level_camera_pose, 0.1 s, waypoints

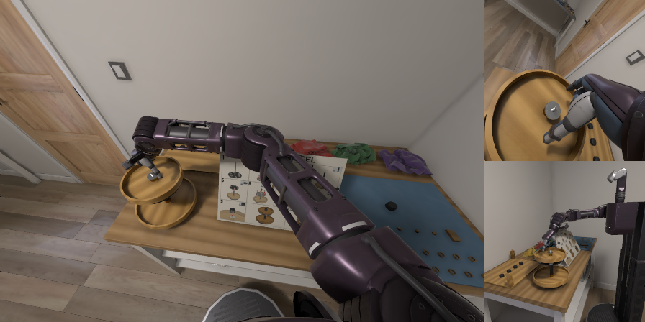R -306 405 352, -1 100 -1, -85 0 53, 61, tips 13 -11 103, 13 89 104, 5 36 62, -8 34 55, -18 33 49. Base. Head -16 46. Camera 633, 0 72 70, 100 0 0
R423601338499600499415500553061t500500500i500500500m500500500r500500500l500500500 B500500500 E500500

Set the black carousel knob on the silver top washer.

R425598338499600499415500553042t500516502i500489502 E499500
